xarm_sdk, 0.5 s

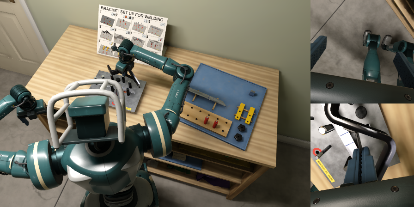R 522 -179 138, 10 10 -99, 69 -72 -1, 2. L 347 269 156, 0 0 -100, 0 -100 0, 110. Base. Camera -363 -70 1200, 52 -17 -84, -29 -96 1
right.set_servo_cartesian([521.9, -178.7, 137.7, -179.6, -8.0, 43.5])
right.set_gripper_position(15)
left.set_servo_cartesian([346.8, 269.0, 156.2, -180.0, 0.0, 0.0])
left.set_gripper_position(850)
base.move(0.0, 0.0, 0.0)

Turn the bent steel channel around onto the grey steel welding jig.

right.set_servo_cartesian([532.5, -128.6, 121.2, -180.1, -7.8, 59.4])
right.set_gripper_position(2)
left.set_servo_cartesian([346.8, 269.2, 156.1, -180.0, 0.0, 0.0])
